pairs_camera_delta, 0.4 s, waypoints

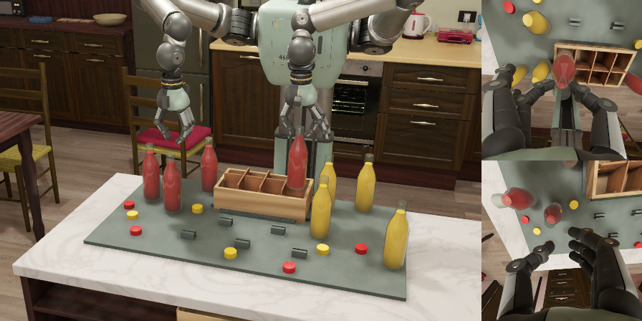R -192 -72 1520, -1 91 41, 96 12 -25, 22, tips 0 -21 144, 23 19 146, 0 19 146, -23 19 146. L 172 -82 1512, 3 92 39, -96 -8 26, 19, tips 0 20 144, 23 -78 145, 0 -17 146, -23 -78 145. Base. Camera 824, 1 -91 -41

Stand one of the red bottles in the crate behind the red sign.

R: position x=+0 y=+0 z=+0 grip=-1 thumb thumb_x=+0 thumb_y=+0 thumb_z=+0 index index_x=+0 index_y=+0 index_z=+0 middle middle_x=+0 middle_y=+0 middle_z=+0 ring ring_x=+0 ring_y=+0 ring_z=+0 | L: position x=-2 y=+41 z=+22 rotation rx=-0.1 ry=+0.0 rz=+0.1 grip=-15 thumb thumb_x=+0 thumb_y=-30 thumb_z=-16 index index_x=+0 index_y=+0 index_z=+0 middle middle_x=+0 middle_y=+43 middle_z=-28 ring ring_x=+0 ring_y=+0 ring_z=+0 | base forward=+0 left=+0 turn_left=+0.0
